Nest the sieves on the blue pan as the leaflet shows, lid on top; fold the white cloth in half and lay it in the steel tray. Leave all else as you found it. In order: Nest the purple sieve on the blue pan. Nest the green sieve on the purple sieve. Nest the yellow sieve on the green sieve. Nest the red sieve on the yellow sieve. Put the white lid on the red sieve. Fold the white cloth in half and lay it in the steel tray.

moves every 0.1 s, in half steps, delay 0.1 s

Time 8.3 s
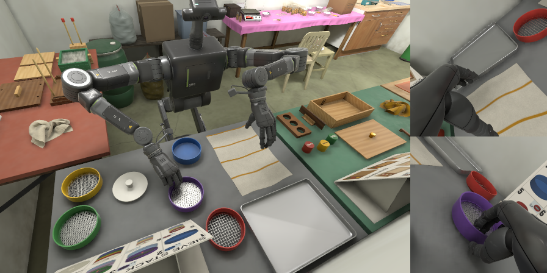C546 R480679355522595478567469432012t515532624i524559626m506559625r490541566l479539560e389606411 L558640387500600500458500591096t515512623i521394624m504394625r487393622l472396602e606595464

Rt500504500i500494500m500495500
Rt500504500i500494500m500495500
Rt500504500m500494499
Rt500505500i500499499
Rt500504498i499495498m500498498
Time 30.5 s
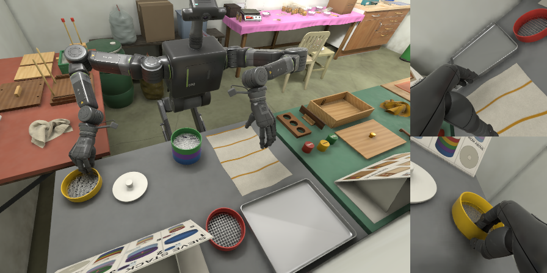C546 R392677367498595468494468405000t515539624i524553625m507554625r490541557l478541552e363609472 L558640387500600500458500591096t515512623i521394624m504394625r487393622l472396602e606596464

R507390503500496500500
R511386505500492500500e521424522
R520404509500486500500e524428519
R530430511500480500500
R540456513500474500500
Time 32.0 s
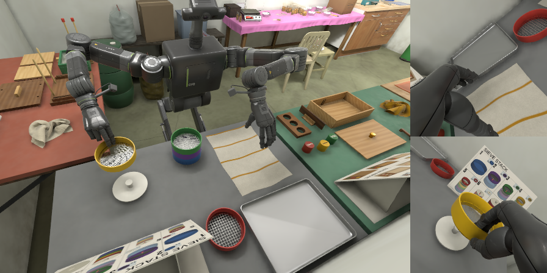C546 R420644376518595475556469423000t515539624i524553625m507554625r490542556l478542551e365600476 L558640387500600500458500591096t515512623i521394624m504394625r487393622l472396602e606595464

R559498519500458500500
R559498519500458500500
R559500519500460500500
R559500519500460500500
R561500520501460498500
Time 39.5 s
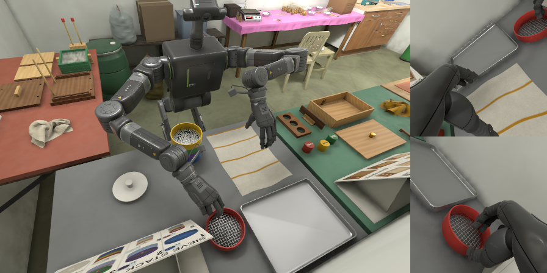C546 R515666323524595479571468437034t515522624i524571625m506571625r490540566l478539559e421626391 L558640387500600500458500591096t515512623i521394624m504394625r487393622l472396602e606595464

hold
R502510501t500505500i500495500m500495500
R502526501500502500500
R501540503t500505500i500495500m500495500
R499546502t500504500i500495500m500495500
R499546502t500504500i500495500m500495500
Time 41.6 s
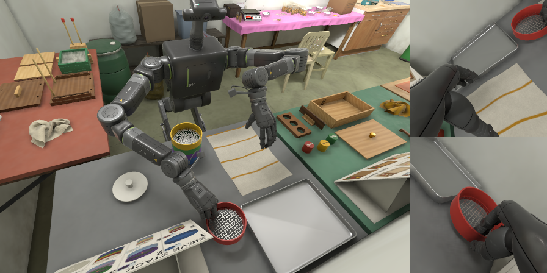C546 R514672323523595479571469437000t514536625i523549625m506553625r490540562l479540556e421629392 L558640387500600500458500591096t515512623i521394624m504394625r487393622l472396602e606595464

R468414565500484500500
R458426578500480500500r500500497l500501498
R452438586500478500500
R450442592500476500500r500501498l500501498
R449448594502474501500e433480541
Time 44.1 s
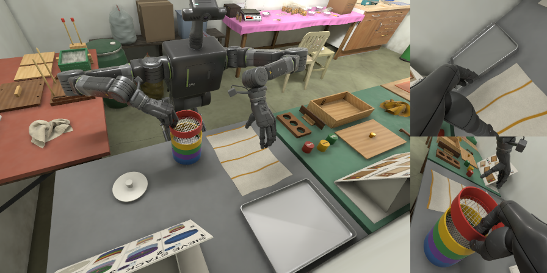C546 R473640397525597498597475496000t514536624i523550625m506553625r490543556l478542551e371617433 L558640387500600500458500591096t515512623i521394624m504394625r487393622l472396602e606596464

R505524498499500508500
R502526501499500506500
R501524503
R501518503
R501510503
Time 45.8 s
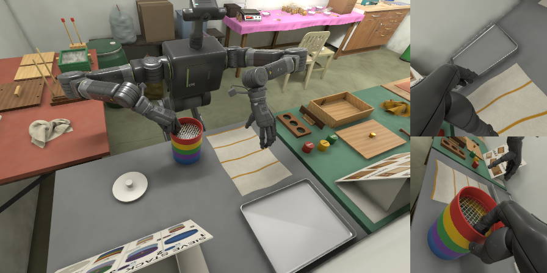C546 R473647396519598497598481496014t515529624i524557627m507560625r490542557l479541552e373618430 L558640387500600500458500591096t515512623i521394624m504394625r487393622l472396602e606596464

Rt500495500i499515498r500499503l500499504
Ri500502500r500500502
R501482503t500498500i500498502m500504500r500500502l500500502
R501456503t500494500i500501501m500506500r500500502
R494432493500502500500r500500502l500500502
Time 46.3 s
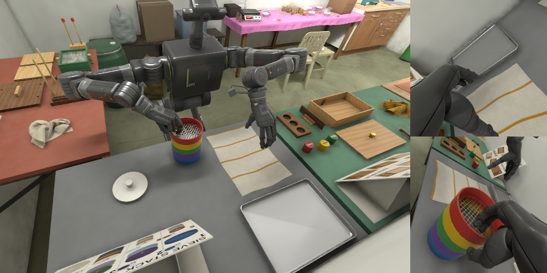C546 R473645396519598497598481496037t515521624i524574625m507573625r490541563l478540557e373618430 L558640387500600500458500591096t515512623i521394624m504394625r487393622l472396602e606596464

R482420481500506500500r500500502
R465430461500510500500t500499500
R444456437500516500500r500499501
R433490423502520501500r500499501
R429524417501520503500
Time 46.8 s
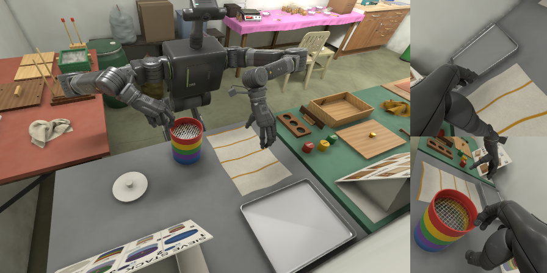C546 R465630386519598496597481487045t515516624i524577625m507577625r490541565l478540559e373617429 L558640387500600500458500591096t515512623i521394624m504394625r487393622l472396602e606595464

R433550423501518503500
R437566428499518502500
R441574434499518502500
R444580437499516502500
R447582440500516500500
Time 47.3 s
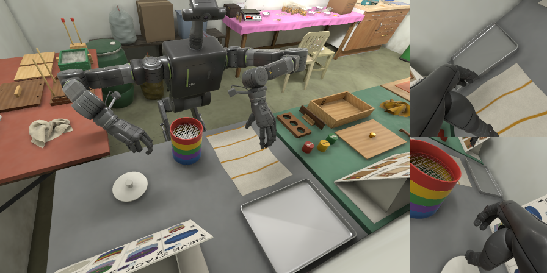C546 R448646366517598494594482472045t515516624i524577625m507577625r490540566l478540559e371617434 L558640387500600500458500591096t515512623i521394624m504394625r487393622l472396602e606596464

R449584441500516500500
R455576448501514503500
R465562461501510503500
R478540475500506500500
R489516489
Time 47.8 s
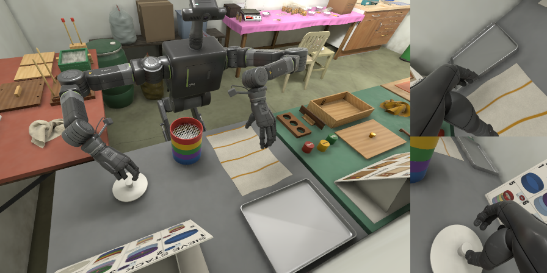C546 R436665353516599494591483461045t515516624i524577625m507577625r490540566l478540559e372618432 L558640387500600500458500591096t515512623i521394624m504394625r487393622l472396602e606596464

hold
hold
hold
hold
R503496503
hold
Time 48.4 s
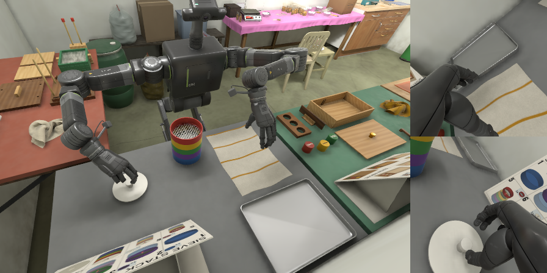C546 R435666352516599493590483460045t515516624i524577625m507577625r490540566l478540559e372619432 L558640387500600500458500591096t515512623i521394624m504394625r487393622l472396602e606596464

hold
hold
R501510503499502502500t500505500i500496500m500496500
R499524502
R499536502t500505500i500496500m500496500
R499538502t500504500i500496500m500496500
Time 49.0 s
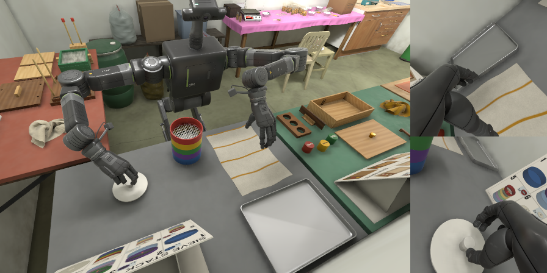C546 R435670352515599493590484460038t515520624i524573625m507573625r490540566l478540559e372619432 L558640387500600500458500591096t515512623i521394624m504394625r487393622l472396602e606596464

R501530503t500504500i500496500m500496500
R501518503t500504500i500496500m500496500
R501506503t500504500i500496500m500496500
Rt500504500i500496500m500496500
Rt500504500i500496500m500496500
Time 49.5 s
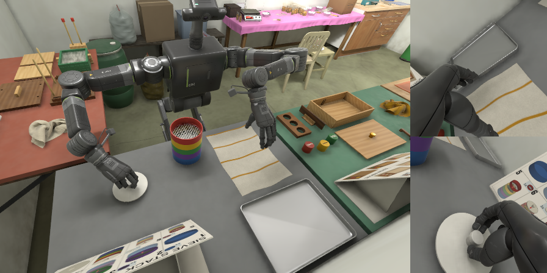C546 R435676352515599493590483460027t515526624i524567625m507567625r490540566l478540559e372619431 L558640387500600500458500591096t515512623i521394624m504394625r487393622l472396602e606596464

Rt500504500i500496500m500496500
Rt500499500i500496500m500501500
Rt500504499i500499500m500499500
Rt501511497i499497499m499496498r500500498l501500499
Rt501517495i499495498m499493497r500500497l501500497
Rt501512497i499496499m500494498
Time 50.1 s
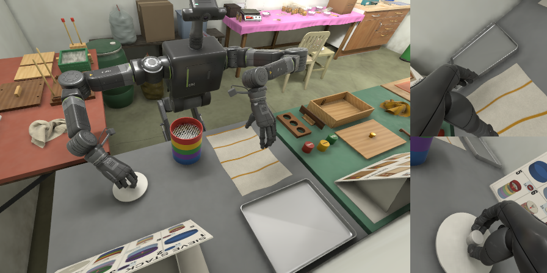C546 R435676352515599493590483460022t515528624i524565625m507566625r490540565l478540559e372619431 L558640387500600500458500591096t515512623i521394624m504394625r487393622l472396602e606596464

Ri499495498r500500497
Rr500500497l500500498
R501486503t501512497i500494498l500501498
R501466503m499494498r500500497l501501498
R508436508l500501498
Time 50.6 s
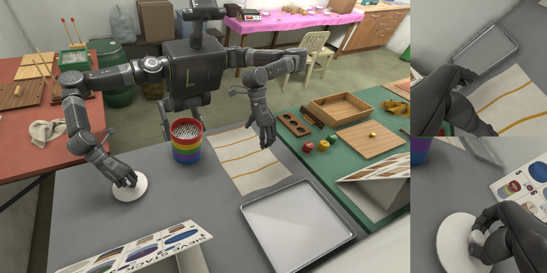C546 R435675352515599493590483460020t515530624i524564625m507565625r490540561l479540555e372619431 L558640387500600500458500591096t515512623i521394624m504394625r487393622l472396602e606596464

R515410515500498500500m499493498r500501497l500501498
R528396525t501513496i499494498m500493497l500500498
R544396539500496500500t501515496i498493498m500492497l500501498
R556404548501494503500r499501499
R563412555501494503500
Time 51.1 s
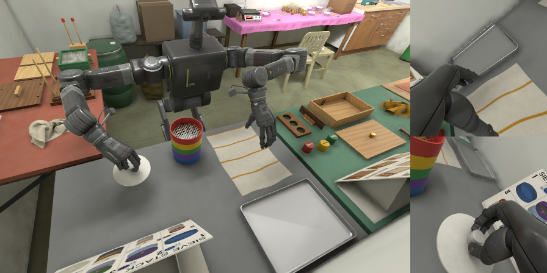C546 R442652358515599493591484462019t515530624i524564624m506564625r491541557l479541551e371618433 L558640387500600500458500591096t515512623i521394624m504394625r487393622l472396602e606596464

R568418560500494500500r499501499
R570422560500494500500
R575428565500494500500
R579438569502494501500r500502499
R584450573502492501500
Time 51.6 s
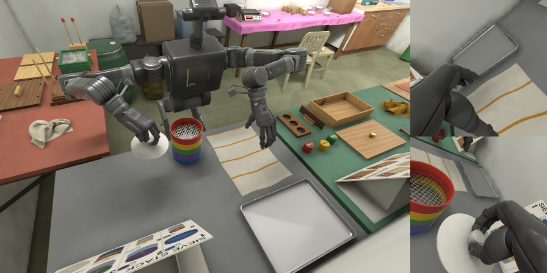C546 R460633373514599494593485466019t515530624i523564625m506564625r490542556l478542551e374617428 L558640387500600500458500591096t515512623i521394624m504394625r487393622l472396602e606596464

R588460574500492500500e531492452
R589474577500492500500
R588486579500492500500
R579496571502492501500
R563500555
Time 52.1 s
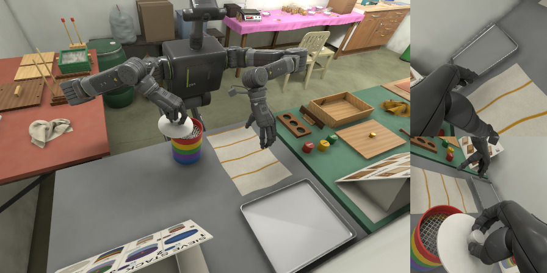C546 R482626392513599495595486473019t515530624i523564625m506564625r490543556l478542551e383616416 L558640387500600500458500591096t515512623i521394624m504394625r487393622l472396602e606596464

R541502537
R518500519501498498500
hold
hold
R501498503
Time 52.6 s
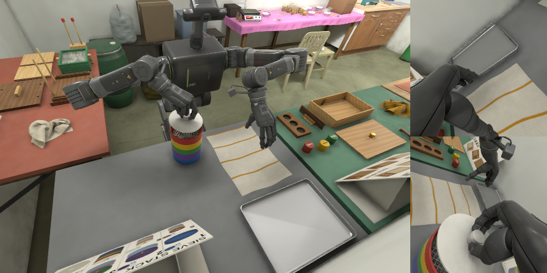C546 R489627398514599497596486475019t515530624i523564625m506564625r490543556l478542551e389615410 L558640387500600500458500591096t515512623i521394624m504394625r487393622l472396602e606596464

Rt500515495
R501500503497500497500
R498502504494500493500
R498508504494500489500
R498514504492500488500
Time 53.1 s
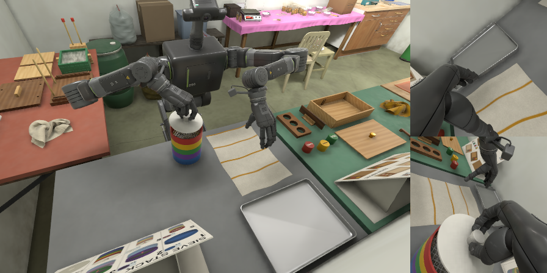C546 R489627398517598494595482475019t515531624i523564625m506565625r490543556l478542551e387616411 L558640387500600500458500591096t515512623i521394624m504394625r487393622l472396602e606596464

R498522504494500489500
R498528504495500491500
R500528504
R501524503
R501520503
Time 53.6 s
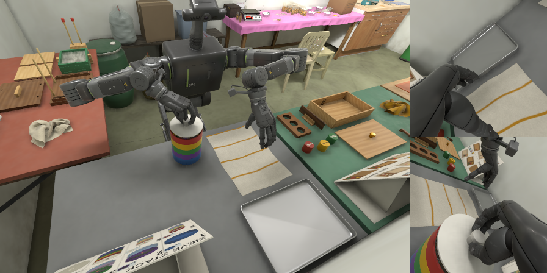C546 R489634398524597491594474476019t515531624i523564625m506565625r490543556l478542551e381618417 L558640387500600500458500591096t515512623i521394624m504394625r487393622l472396602e606596464

R499514502
R501506503
R501500503
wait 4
R501500503
hold
hold
Rt500507498i500496499m500496498
